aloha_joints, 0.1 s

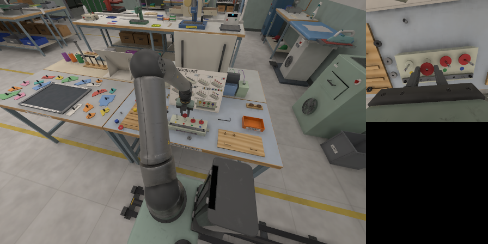R joints 64 39 -27 103 24 44 -14, 88 -515 95, 0 0 -100, -100 1 0, 36. Torso joints 509. Base. Camera -48 75 736, 16 -62 -77, -97 -25 0
[1.124, 0.676, -0.469, 1.802, 0.424, 0.766, -0.239, 0.32, 0.509, 0.000, 0.000, 0.000]

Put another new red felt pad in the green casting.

[1.128, 0.685, -0.463, 1.804, 0.430, 0.754, -0.244, 0.26, 0.509, 0.000, 0.000, 0.000]
